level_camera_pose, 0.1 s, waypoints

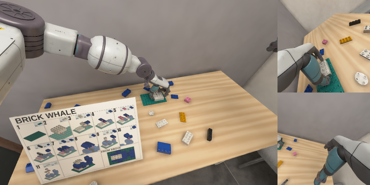R 485 191 344, 0 100 0, 19 0 98, 119, tips 21 -14 152, 30 130 154, 6 130 155. L 132 558 504, -1 100 0, -97 -1 -23, 46, tips 21 -13 153, 21 -103 154, 9 -54 90. Base. Head 11 46. Camera 595, 0 72 69, 100 0 0
R621548336500600500519500598119t500500500i500500500m500500500 L533639376499600500403499477046t500500500i500500500m500500500 B500500500 E500500

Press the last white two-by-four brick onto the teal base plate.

L533637376499600500403499477046t500501500i500499500m500499502 E499500
